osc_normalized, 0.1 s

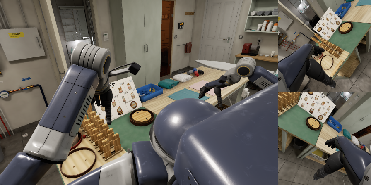R 499 -199 1233, 0 -1 -100, 95 30 0, 96, tips 15 -12 123, 21 106 124, 4 106 125, -13 107 122, -28 104 102. L 379 332 1355, 0 0 -100, -100 0 0, 96, tips 15 12 123, 21 -106 124, 4 -106 125, -13 -107 122, -28 -104 102. Base. Camera -82 333 1645, 87 -22 -45, -26 -96 -4

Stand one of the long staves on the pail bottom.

[0.000, 0.000, 0.000, 0.000, 0.000, 0.000, -1.00, 0.000, 0.000, 0.000, 0.000, 0.000, 0.000, 0.000, 0.000, 0.000, 0.000, 0.000, 0.000, 0.000, 0.000, 0.000, 0.002, -0.001, 0.000, 0.000, 0.000, 0.000, -1.00, 0.000, 0.000, 0.000, 0.000, 0.000, 0.000, 0.000, 0.000, 0.000, 0.000, 0.000, 0.000, 0.000, 0.000, 0.000, 0.102, -0.022, -0.017]
